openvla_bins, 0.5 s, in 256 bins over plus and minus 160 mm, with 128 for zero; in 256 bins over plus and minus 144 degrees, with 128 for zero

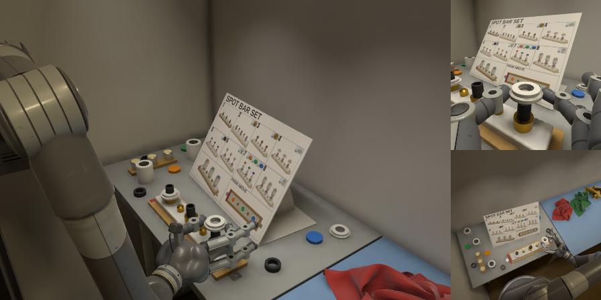R -28 178 913, 46 -41 79, 89 19 -42, 46, tips 0 -36 176, 30 94 176, 0 33 178, -30 94 176. Camera 664, -2 -90 -45

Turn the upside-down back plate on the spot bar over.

127 132 131 128 128 128 52 128 128 128 128 128 128 128 128 128 128 128 128
